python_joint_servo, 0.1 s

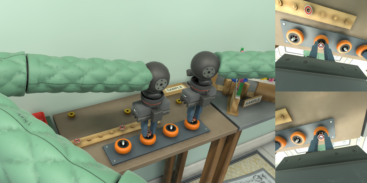R joints 92 24 -92 113 91 -88 67, 630 73 55, 0 0 -100, 38 -93 0, 21. L joints 115 58 -118 133 95 -77 92, 562 240 55, 0 0 -100, 37 -93 0, 21. Torso joints 467. Camera -78 365 667, 81 -10 -57, -9 -99 6
right.servo_j([1.610, 0.417, -1.598, 1.972, 1.594, -1.543, 1.169])
right.gripper.move(0.021)
left.servo_j([2.015, 1.015, -2.063, 2.314, 1.667, -1.339, 1.612])
left.gripper.move(0.021)
torso.move(0.467)

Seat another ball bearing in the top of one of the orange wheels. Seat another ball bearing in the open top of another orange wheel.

right.servo_j([1.611, 0.416, -1.598, 1.971, 1.596, -1.544, 1.168])
right.gripper.move(0.036)
left.servo_j([2.014, 1.015, -2.063, 2.313, 1.666, -1.338, 1.611])
left.gripper.move(0.036)
